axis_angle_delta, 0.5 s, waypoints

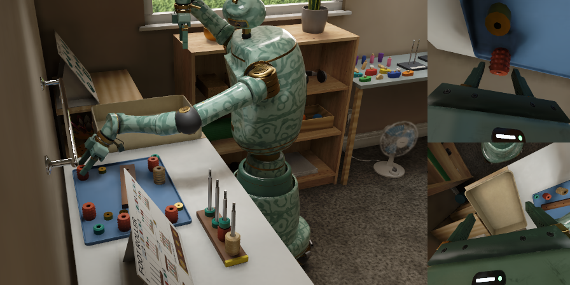R 352 -102 411, 1 0 -100, -1 100 0, 110. L 767 237 50, 65 14 -74, -21 98 0, 59. Base. Camera 522 1743 933, -14 -87 -47, -99 16 1

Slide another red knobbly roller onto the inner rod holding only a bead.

right position: -0.1 0.0 0.0
left position: 0.0 0.0 -1.1
base: 0.0 0.0 0.0
